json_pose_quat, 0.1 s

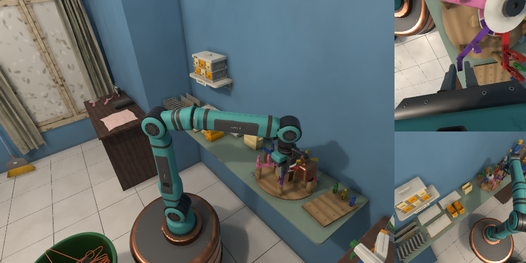R 613 -46 1013, 0 0 -100, 79 61 0, 19. Base. Camera 455 -783 1718, -22 81 -55, 98 19 -11
{"arm": {"position": [0.613, -0.046, 1.013], "rotation": [0.002, 0.442, 0.897, 0.000], "gripper": 0.019}, "base": [0.000, 0.000, 0.000]}

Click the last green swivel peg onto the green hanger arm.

{"arm": {"position": [0.630, -0.052, 1.061], "rotation": [-0.011, 0.444, 0.896, 0.005]}}
